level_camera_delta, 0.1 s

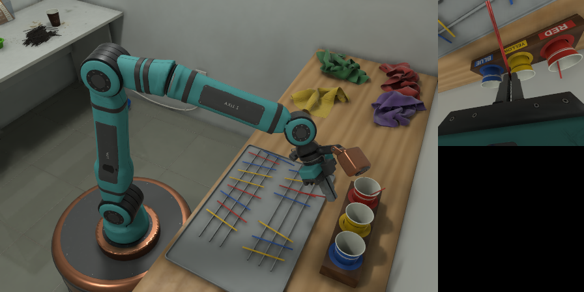R 322 835 713, 46 79 -40, 64 1 76, 5. Camera 977, 0 67 74, 100 0 0

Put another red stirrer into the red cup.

R537467513484496480502
